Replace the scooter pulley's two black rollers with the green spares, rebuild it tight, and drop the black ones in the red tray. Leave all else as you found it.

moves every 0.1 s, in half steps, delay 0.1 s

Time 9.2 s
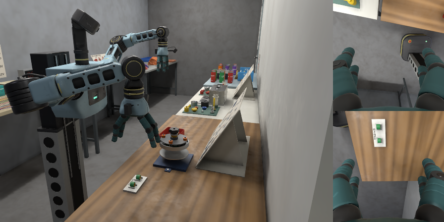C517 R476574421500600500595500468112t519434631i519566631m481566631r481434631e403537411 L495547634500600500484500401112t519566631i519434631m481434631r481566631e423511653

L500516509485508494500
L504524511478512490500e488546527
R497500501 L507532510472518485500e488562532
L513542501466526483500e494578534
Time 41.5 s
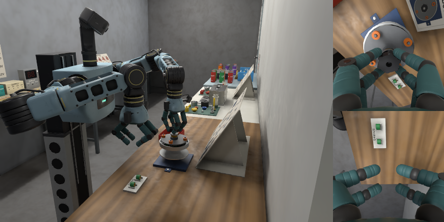C517 R476580421500600500595500467022t519481609i519519609m481519609r481481609e407545396 L508588480500600500571500429017t519515629i519481630m481487629r481520630e488526553

L499500502501342498500
L499500502501342498500
L499500502500340500500
L499500502500340500500
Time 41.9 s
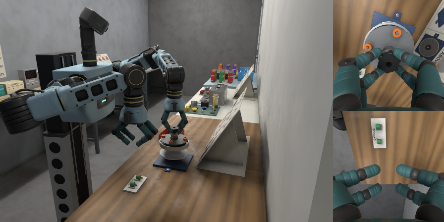C517 R476580421500600500595500467022t519481609i519519609m481519609r481481609e407544396 L508588479500600500599500511018t519515629i519481630m481487629r481520630e485522552

L499500502500340500500
L499498502500340500500
L499498502500348500500
L499500502500390500500
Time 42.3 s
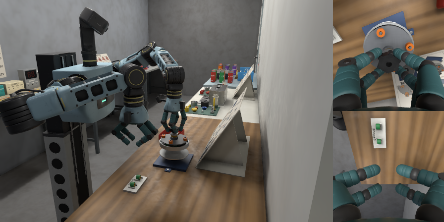C517 R476580421500600500595500467022t519481609i519519609m481519609r481481609e407544396 L508588479500600500553500585018t519515629i519481630m481487629r481520630e483518550

L498500504
L498500504500478500500
hold
hold
